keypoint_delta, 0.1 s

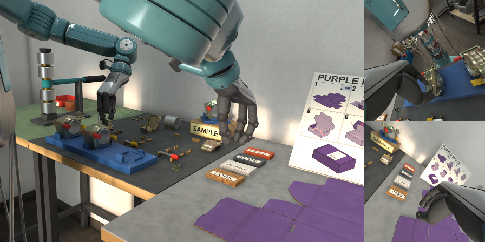R 117 189 605, 0 100 0, 82 0 58, 17, tips 15 31 124, 21 62 126, 4 63 125. L -210 236 890, -1 100 1, 22 -1 98, 14, tips 15 -26 124, 15 -67 126, 7 -43 67. Base. Camera 335, 1 25 97, 100 -6 0

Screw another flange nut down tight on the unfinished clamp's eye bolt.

R500500500496499497503499502t500500500i500500500m500501500 L499500502486500493518500503t500500500i500500500m500500503 B500500500
